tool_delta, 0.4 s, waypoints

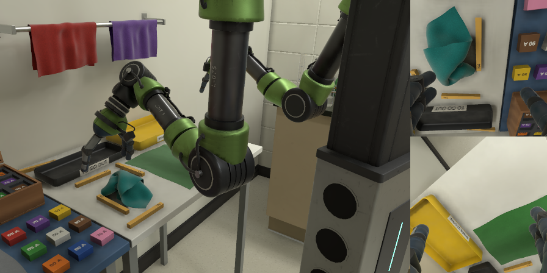R 25 347 1296, -14 98 10, 42 15 -90, 126, tips 0 -75 146, 12 74 147, -12 74 147. L -256 406 841, -20 97 14, -68 -3 -74, 110, tips 0 64 146, 12 -63 147, -12 -63 147. Base. Camera 549, 1 37 93, 100 -2 0

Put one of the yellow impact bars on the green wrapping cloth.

R500500500t500500500i500500500m500500500 L502499521501508496490t500494500i500506500m500506500
